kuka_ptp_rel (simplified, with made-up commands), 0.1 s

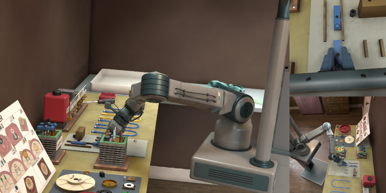R joints -52 75 -68 120 130 65 78, 616 44 849, 59 19 -78, 31 -95 0, 16. Torso joints 541. Base. Camera -163 1778 1533, 31 -92 -24, -94 -34 8

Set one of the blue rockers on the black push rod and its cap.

PTP_REL {A1 -0.72, A2 -1.40, A3 -1.78, A4 0.44, A5 -2.18, A6 0.22, A7 1.10}
GRIP(11.0)
